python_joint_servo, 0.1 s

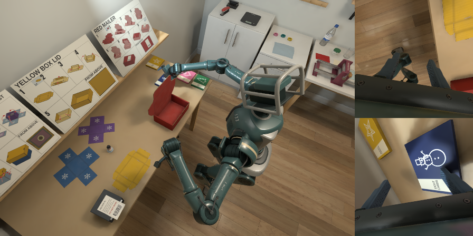R joints 88 24 -101 54 -116 52 -34, 736 -239 863, 62 -14 -77, -76 17 -63, 109. L joints 137 87 -121 123 -80 103 -84, 326 386 972, 0 1 -100, 87 -50 -1, 60. Torso joints 319. Base. Camera 168 716 1957, 22 -51 -83, -88 -48 6
right.servo_j([1.531, 0.420, -1.766, 0.934, -2.033, 0.912, -0.601])
right.gripper.move(0.109)
left.servo_j([2.399, 1.527, -2.110, 2.141, -1.392, 1.803, -1.472])
left.gripper.move(0.060)
torso.move(0.319)
base.move(0.000, 0.000, 0.000)

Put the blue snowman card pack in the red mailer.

right.servo_j([1.552, 0.520, -1.791, 1.165, -2.091, 0.977, -0.468])
left.servo_j([2.399, 1.524, -2.110, 2.138, -1.391, 1.802, -1.472])
